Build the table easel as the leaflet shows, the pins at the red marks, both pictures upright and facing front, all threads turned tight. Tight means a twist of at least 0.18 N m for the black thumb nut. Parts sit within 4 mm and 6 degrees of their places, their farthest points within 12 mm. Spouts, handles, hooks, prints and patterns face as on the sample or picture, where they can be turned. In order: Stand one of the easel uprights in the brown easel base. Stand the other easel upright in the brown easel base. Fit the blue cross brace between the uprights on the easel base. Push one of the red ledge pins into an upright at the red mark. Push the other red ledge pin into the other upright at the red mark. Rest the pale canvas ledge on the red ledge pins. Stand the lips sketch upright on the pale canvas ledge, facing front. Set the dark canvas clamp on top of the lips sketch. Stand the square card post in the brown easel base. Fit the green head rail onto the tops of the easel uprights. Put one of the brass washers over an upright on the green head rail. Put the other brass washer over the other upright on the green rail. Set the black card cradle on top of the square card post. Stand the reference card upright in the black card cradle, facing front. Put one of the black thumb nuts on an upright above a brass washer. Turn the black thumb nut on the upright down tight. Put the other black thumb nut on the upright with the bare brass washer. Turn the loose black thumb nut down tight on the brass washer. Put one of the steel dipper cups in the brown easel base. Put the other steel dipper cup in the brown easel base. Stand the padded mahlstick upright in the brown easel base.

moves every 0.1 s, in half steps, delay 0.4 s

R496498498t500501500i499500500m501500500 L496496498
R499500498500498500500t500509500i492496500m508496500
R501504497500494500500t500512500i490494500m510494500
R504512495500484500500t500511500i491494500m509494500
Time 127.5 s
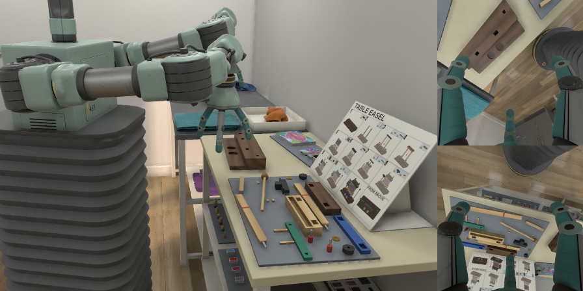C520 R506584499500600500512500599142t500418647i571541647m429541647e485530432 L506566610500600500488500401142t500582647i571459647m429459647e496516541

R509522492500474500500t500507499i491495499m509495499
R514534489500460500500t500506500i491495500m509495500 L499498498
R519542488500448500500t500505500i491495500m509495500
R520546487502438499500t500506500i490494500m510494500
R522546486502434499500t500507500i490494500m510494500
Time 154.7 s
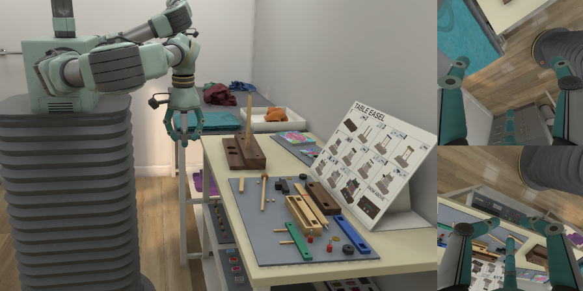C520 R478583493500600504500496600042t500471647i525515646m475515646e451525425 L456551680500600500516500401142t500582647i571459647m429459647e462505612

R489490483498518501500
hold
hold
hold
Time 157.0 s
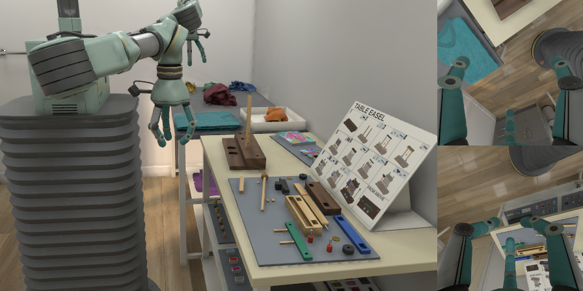C520 R475574464500600500563501578042t500471647i525515646m475515646e437525405 L473551669500600500510500401142t500582647i571459647m429459647e475505600

B550445453
B550445453
B549447454
B547450456
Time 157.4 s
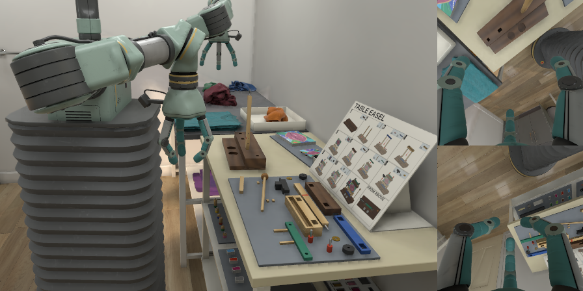C520 R485575436500600500571500570042t500471647i525515646m475515646e440525383 L506551640500600500499500400142t500582647i571459647m429459647e501505572

B543454460
B538459465
B532466471
B526473477
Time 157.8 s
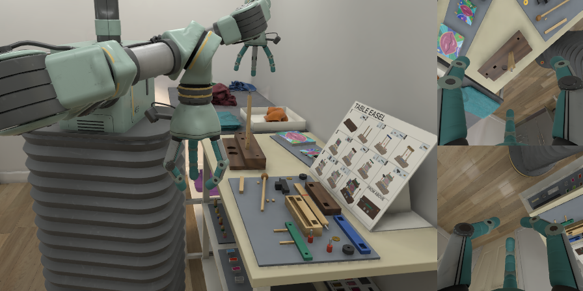C520 R493575404500600500580500561042t500471647i525515646m475515646e441525357 L540550604500600500486500401142t500582647i571459647m429459647e525505537

B519481483
B511489489
hold
hold
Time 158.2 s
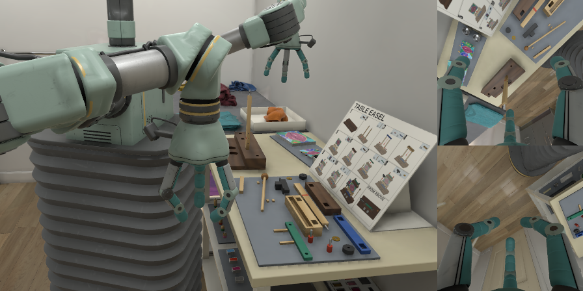C520 R495575378500600500585500552042t500471647i525515646m475515646e439525337 L563550572500600500476500403142t500582647i571459647m429459647e541505508

hold
hold
hold
hold
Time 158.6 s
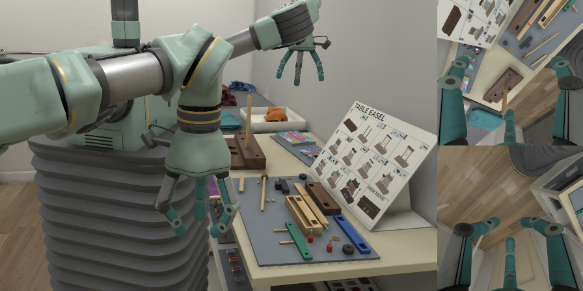C520 R495575370500600500587500549042t500471647i525515646m475515646e438524331 L570550561500600500473500404142t500582647i571459647m429459647e546505498

hold
hold
hold
hold
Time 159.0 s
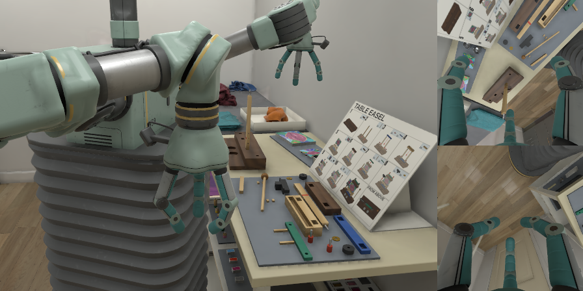C520 R495575371500600500587500549042t500471647i525515646m475515646e438525331 L569550563500600500473500404142t500582647i571459647m429459647e546505498

hold
hold
hold
Le497494499
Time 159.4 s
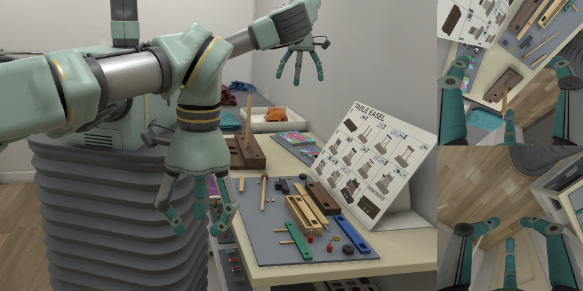C520 R495575371500600500587500549042t500471647i525515646m475515646e438525331 L569550562500600500473500404142t500582647i571459647m429459647e546505498

Le486470500
Le475448502
Le465430505
Le461426510
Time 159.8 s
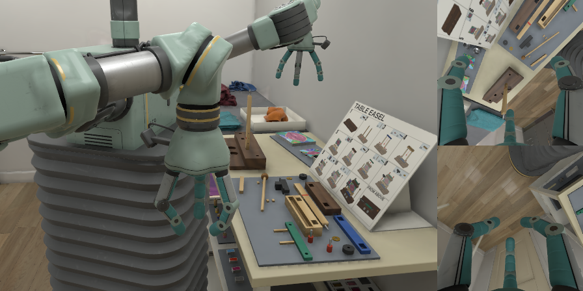C520 R495575371500600500587500549042t500471647i525515646m475515646e438525331 L569550562500600500473500404142t500582647i571459647m429459647e546505498

Le457424515
Le455426522
Le454426529
Le453428534
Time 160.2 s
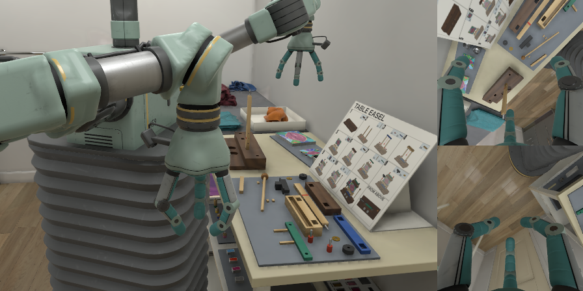C520 R495575371500600500587500549042t500471647i525515646m475515646e438525331 L569551562500600500473500404142t500582647i571459647m429459647e543499498

Le463446531
hold
hold
hold
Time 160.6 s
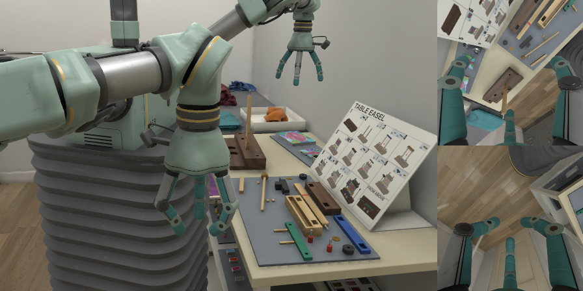C520 R495575371500600500587500549042t500471647i525515646m475515646e438525331 L569551562500600500473500404142t500582647i571459647m429459647e535486501

hold
hold
hold
L498504501t500492500i493504500m507504500
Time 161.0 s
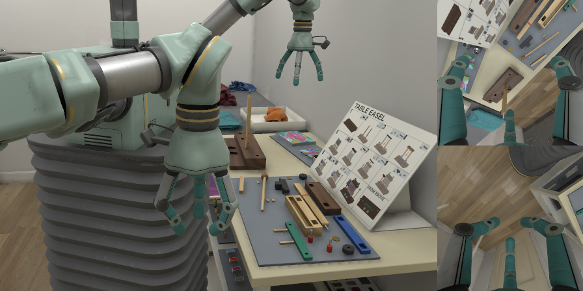C520 R495575371500600500587500549042t500471647i525515646m475515646e438525331 L569550562500600500473500404142t500582647i571459647m429459647e530479505

L501514497500502500500t500488500i489506500m511506500
L504530488500510500500t500489500i490506500m510506500
L507548481498520501500t500492500i491505500m509505500
L507564470499536503500t500494500i490506500m510506500
L505578463499552503500t500495500i490506500m510506500e519532474
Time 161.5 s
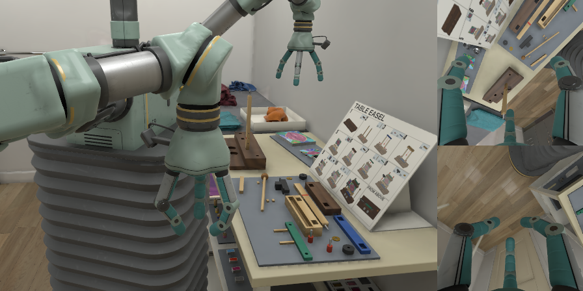C520 R495575371500600500587500549042t500471647i525515646m475515646e438525331 L569550562500600500473500404142t500580647i569460647m431460647e530479505

L501586457498566501500t500494500i491505500m509505500
L498588452498572501500t500493500i490506500m510506500
L494588449497570499500t500492500i490506500m510506500
L495586447500568500500t500492500i490506500m510506500
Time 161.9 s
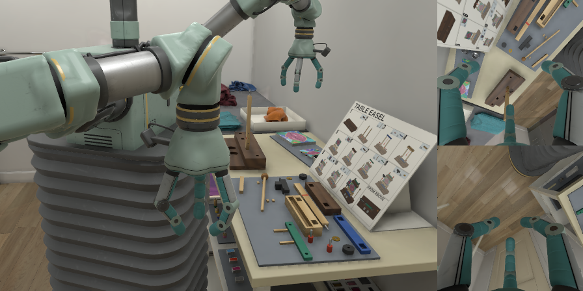C520 R495575371500600500587500549042t500471647i525515646m475515646e438525331 L570557559499600500464500407114t500566647i555468647m445468647e532482503

L495586447499564498500t500491500i490506500m510506500
L495586447499562498500t500491500i490506500m510506500e512538464
L495588447499556498500t500492500i489506500m511506500e513540468
L496586448500552500500t500488500i494503500m506503500e513542468
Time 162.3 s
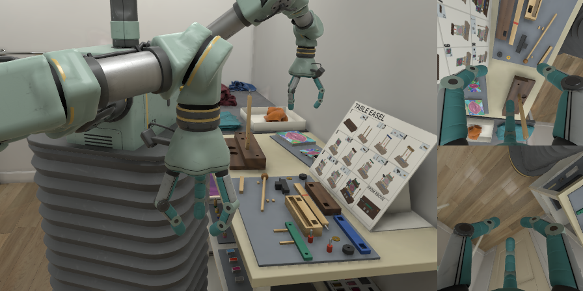C520 R495575371500600500587500549042t500471647i525515646m475515646e438525331 L570571551498600500433499426089t500558647i543475647m457475647e535487497

L497588447500546500500t500488500i495503500m505503500
L499586446500542500500t500487500i496502500m504502500
L501586445499536498500t500496499i494504498m506504498
L502586447499532498500t500487495i481511492m519511492
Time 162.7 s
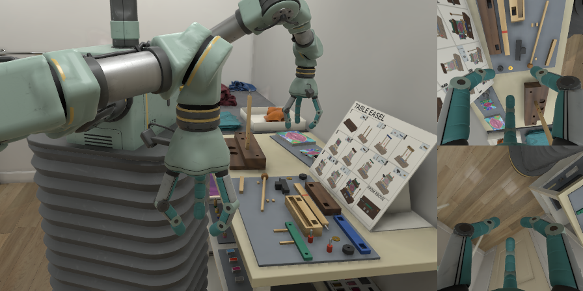C520 R495575371500600500587500549042t500471647i525515646m475515646e438525331 L570586542499600500411499454063t500547647i531482647m469482647e536493491

L503584448499526498500t500496499i496502499m504502499
L505580452499520498500t500488497i489506496m511506496
L505572456t500503503i510494504m490494504
L505564463t500504502
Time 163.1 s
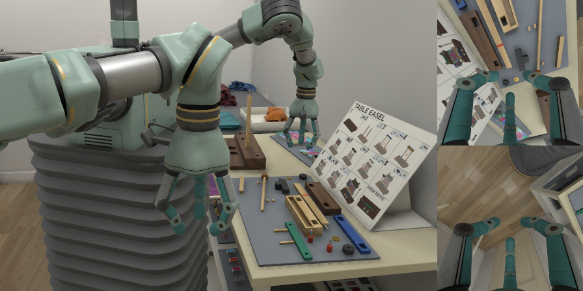C520 R495575371500600500587500549042t500471647i525515646m475515646e438525331 L570600533499600501403499477045t500533647i525485647m475485647e538501485

L505552471499500498500
L504540476499498498500e506528494
L502528485
L501518490
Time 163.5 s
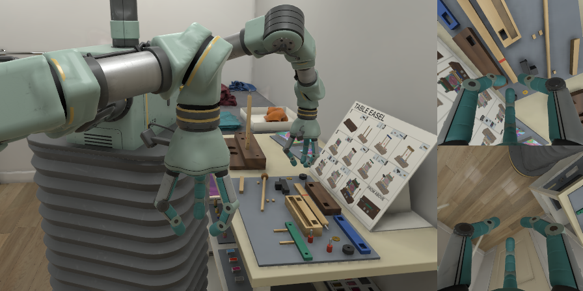C520 R495575371500600500587500549042t500471647i525515646m475515646e438525331 L570614525499600500401499490024t500524645i515491643m485491643e540510481

hold
hold
hold
L498498501
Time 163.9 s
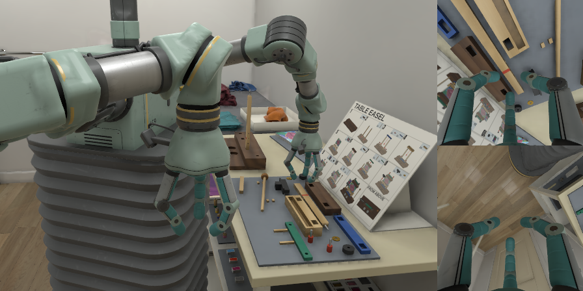C520 R495575371500600500587500549042t500471647i525515646m475515646e438525331 L571622520500600500401500489042t500529647i525485647m475485647e540515479

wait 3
L499516503
L499534503
L499554503
L500560504
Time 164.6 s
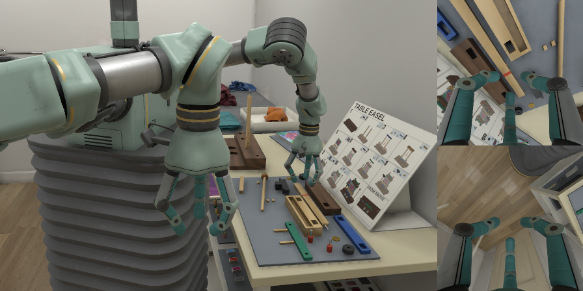C520 R495575371500600500587500549042t500471647i525515646m475515646e438525331 L571623519500600500401500489043t500529647i525485647m475485647e540516478

L500554504500498500500
L499542503
L496526500
L488514500
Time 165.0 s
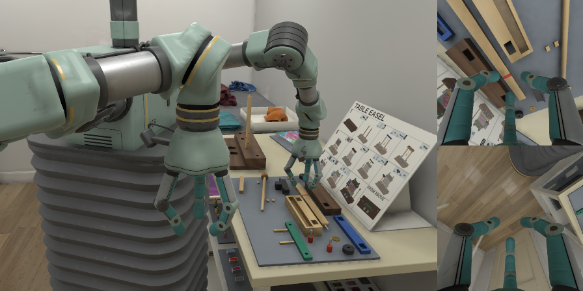C520 R495575371500600500587500549042t500471647i525515646m475515646e438525331 L572627519500600500401500489043t500529647i525485647m475485647e542519479

L483506499
L476506499
L476506499
L476502499i501502500m499502500
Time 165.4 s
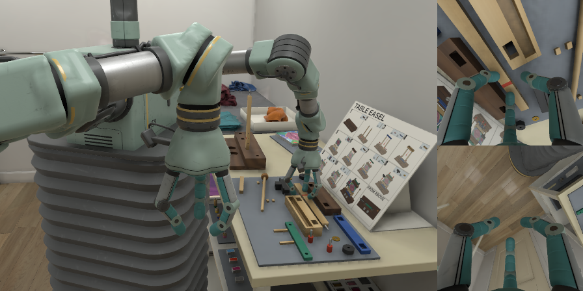C520 R495575371500600500587500549042t500471647i525515646m475515646e438525331 L572635519500600500401500489042t500529647i525485647m475485647e544526480

L488492500
L501480502i501503500
L518474505
L525474506i500500501
